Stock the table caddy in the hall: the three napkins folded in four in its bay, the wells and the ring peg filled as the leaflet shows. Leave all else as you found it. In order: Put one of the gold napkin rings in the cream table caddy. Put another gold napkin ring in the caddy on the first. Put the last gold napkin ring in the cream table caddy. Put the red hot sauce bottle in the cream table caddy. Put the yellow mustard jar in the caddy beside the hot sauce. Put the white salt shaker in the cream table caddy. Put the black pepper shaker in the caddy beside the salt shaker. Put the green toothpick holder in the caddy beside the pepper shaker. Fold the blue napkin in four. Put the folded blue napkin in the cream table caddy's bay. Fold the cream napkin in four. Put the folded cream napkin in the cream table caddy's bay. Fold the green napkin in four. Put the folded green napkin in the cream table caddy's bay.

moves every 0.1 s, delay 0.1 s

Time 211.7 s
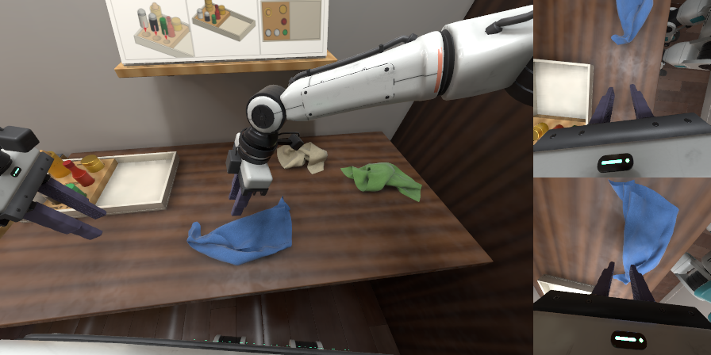C549 R484601315472596496524503403036e568507291 L416590295520598506533499406037e361531229 E503549

R543497518502499488500 L525505503500502498500
R543497517502498488500 L525505503500502498500
R540497516502498488500 L524505503500502498500
R535497515502498489500 L521504502500502498500
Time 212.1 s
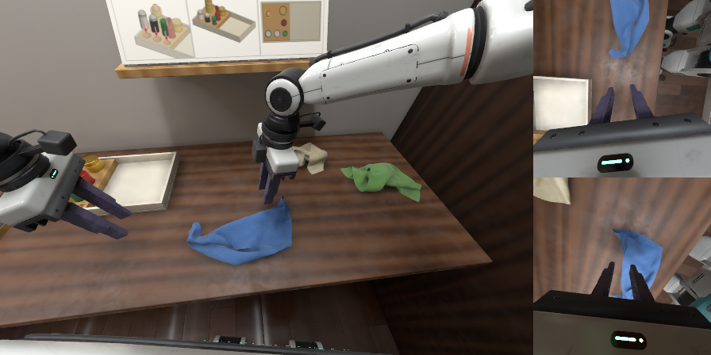C549 R503600323489599499527501404036e571504289 L427593296523597505530498405037e362535238 E503549

R526497510501499492500 L515503502500502498500
R517498507501499495500e499495498 L510502501
R508499504 L505501500
hold
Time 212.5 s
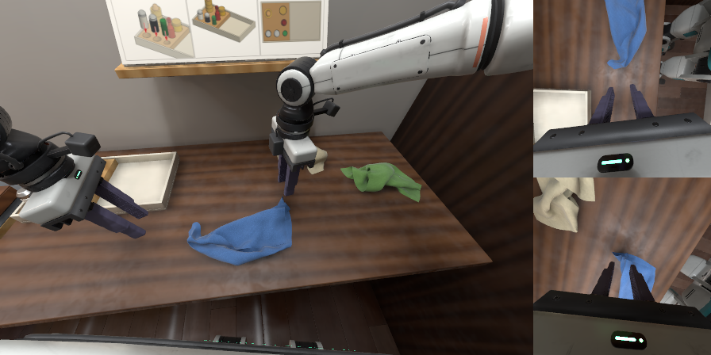C549 R513599327499600500529500404036e572503289 L433594297525597505528497404037e363536241 E503549

L500500500
hold
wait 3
R499503496500501500500 L502503502500500501497
R499505492500501500496 L505506503500500502496
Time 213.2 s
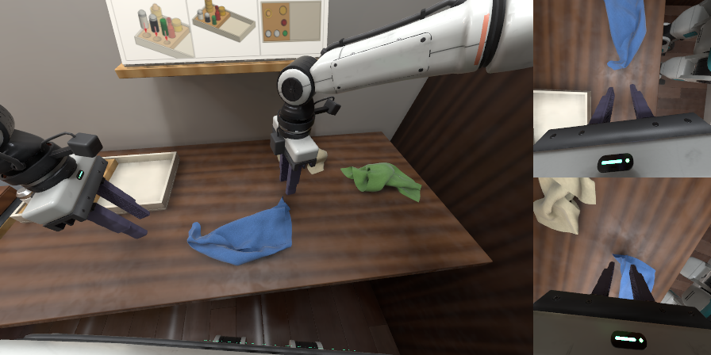C549 R514599327500600500529500404036e571502288 L433594297525597505528497404037e363536241 E503549

R498508488500502500500 L510510505499500504500
R497511483500503500494 L514513508499500506500e509510531
R495513479500503500500 L516516510499500507500e513511536
R495514476500504500500 L517517510499500507497e517515537
